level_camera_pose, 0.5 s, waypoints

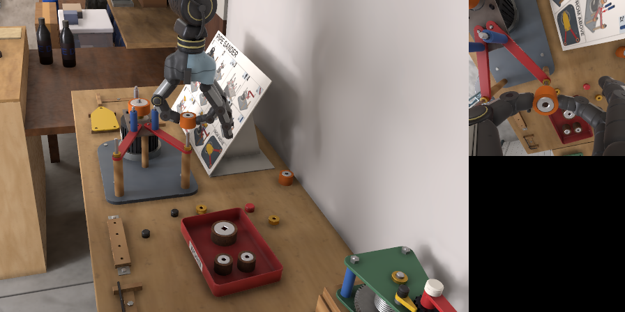R -67 536 1053, 0 100 0, 100 0 -3, 32, tips 0 -30 158, 30 95 176, 0 24 160, -30 95 176. Camera 1572, 4 51 86, 100 -7 0
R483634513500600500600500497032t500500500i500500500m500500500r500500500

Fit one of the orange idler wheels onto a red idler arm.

R483640513500600500600500497017t500512496i500501499m500481491
